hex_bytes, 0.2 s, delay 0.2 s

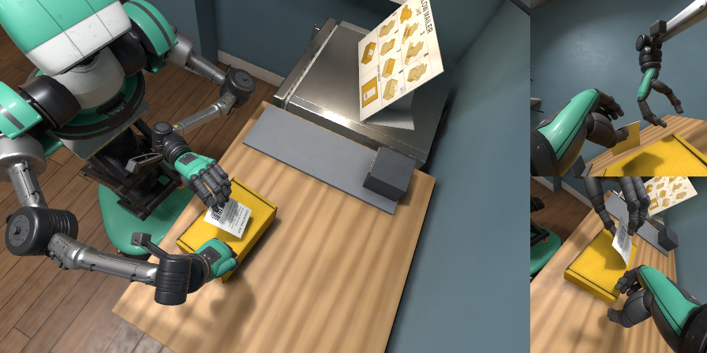R -81 737 166, -10 99 -13, 60 17 79, 39, tips 15 20 125, 21 74 125, 4 74 125, -13 75 122, -28 77 109. L -76 681 296, 54 53 -65, -41 84 34, 25, tips 15 -27 125, 21 -66 126, 4 -67 125, -12 -67 121, -27 -69 109. Base. Camera 1724, 6 87 48, 100 -6 0

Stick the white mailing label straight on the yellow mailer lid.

8008008008008008009778008008008008008008008008008008008008008008007FB80680F84092F825BF4800800800800800800800800800800800800800800800800800800
